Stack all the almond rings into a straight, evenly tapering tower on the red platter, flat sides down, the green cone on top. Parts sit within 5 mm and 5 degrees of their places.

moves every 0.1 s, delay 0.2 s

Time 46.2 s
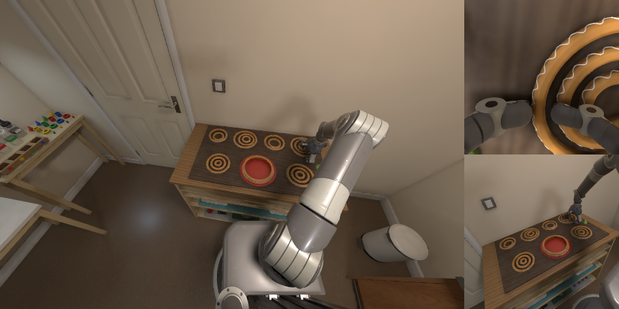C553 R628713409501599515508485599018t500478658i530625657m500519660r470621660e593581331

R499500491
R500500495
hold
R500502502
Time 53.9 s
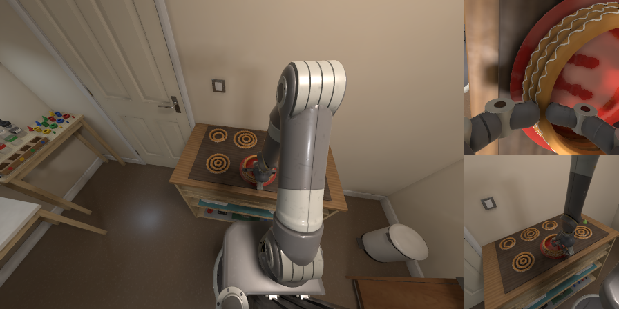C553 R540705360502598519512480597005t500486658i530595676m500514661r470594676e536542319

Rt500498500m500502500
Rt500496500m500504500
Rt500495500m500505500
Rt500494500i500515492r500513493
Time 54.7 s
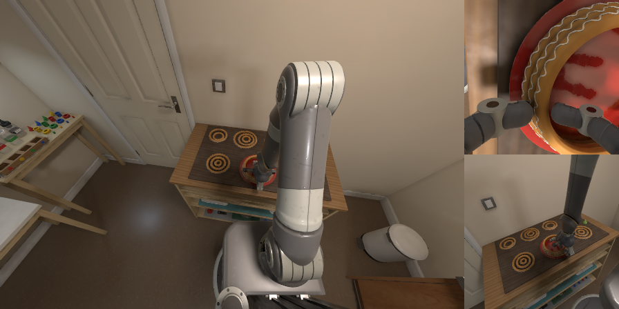C553 R540705360502598520512480597017t500479658i530609669m500520661r470610668e536542320

R500491500i500509493r500508493
R500488500500501500500r500505495
R499484503i500503497
R497482510
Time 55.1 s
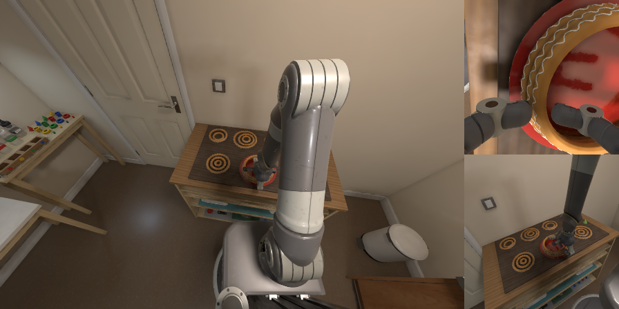C553 R540702361502598520512480597018t500479658i530622659m500520660r470622659e536540317

R494483521r500501499
R492486533
R489491542499501500500
R487495547
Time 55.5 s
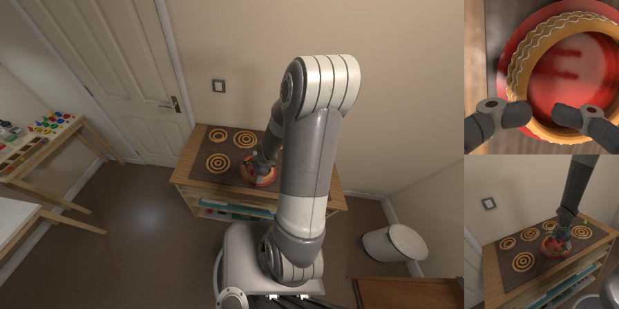C552 R538694367502598520513480597018t500478658i530624657m500520660r470624657e535537312

R487497549499501500500
R487499550499501500500
R487502550499501501500
R487503550499501501500
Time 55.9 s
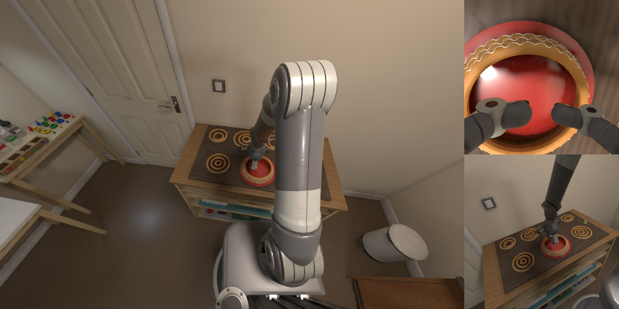C552 R533692388503598518514482597018t500478658i530625657m500520660r470624657e532542319

R488504549
R487506548500501500500
R487508546500501500500
R488510544
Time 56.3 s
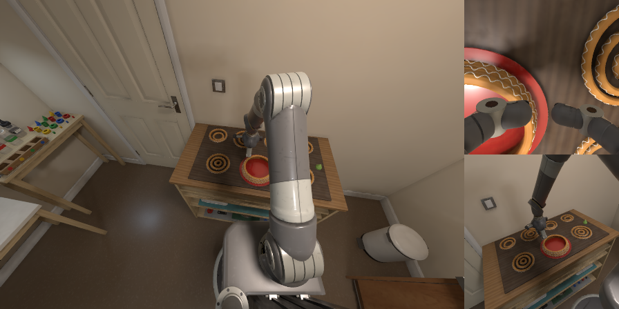C553 R527694410502599515516485598018t500478658i530625657m500520660r470624657e529552330

R491513535
R494515525501500500500
R497514515
R499511507
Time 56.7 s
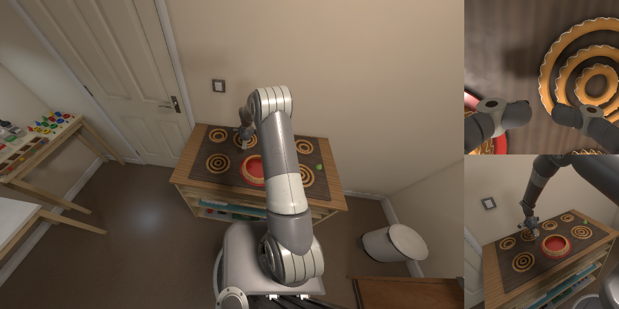C553 R522699427503599514517486598018t500478658i530625657m500520660r470624657e526566341

R500507501
hold
hold
hold
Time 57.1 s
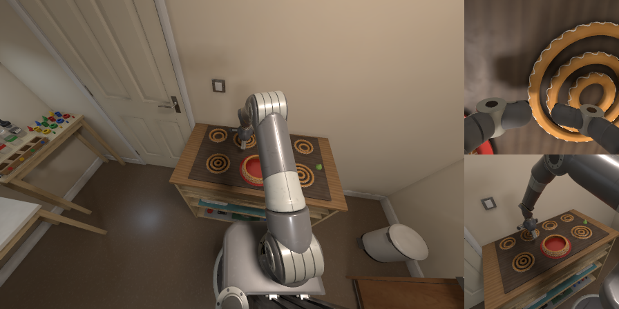C553 R522703430503599515517485597018t500478658i530625657m500520660r470624657e526572345

R500509500
R500518500
R500520500
R500514500
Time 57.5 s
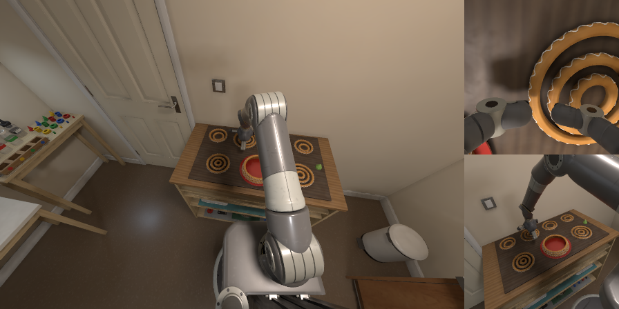C552 R522706430503599515517485597018t500478658i530625657m500520660r470624657e525572345

R500510498
R500507498
R499504494
R498502489
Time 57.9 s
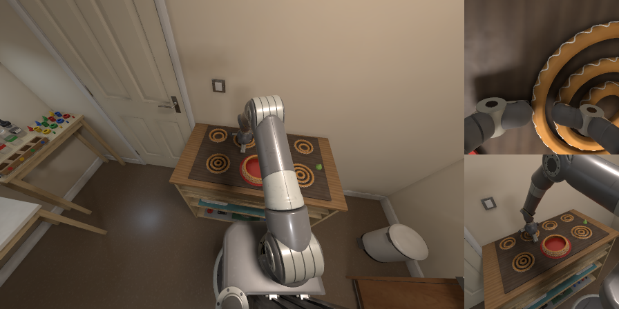C552 R522712430503599515517485597018t500478658i530625657m500520660r470624657e525577347

R498501488
R499500491
R500500495499500500500
R500501499
